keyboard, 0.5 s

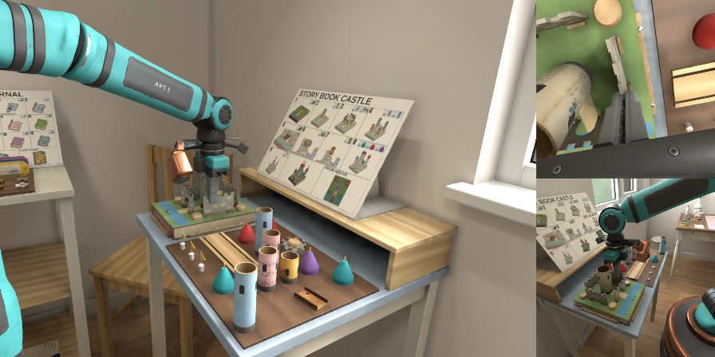R -135 330 894, 0 100 0, 55 0 -83, 2. Camera 415, 1 29 96, 100 -4 0

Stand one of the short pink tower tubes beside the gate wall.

> z6
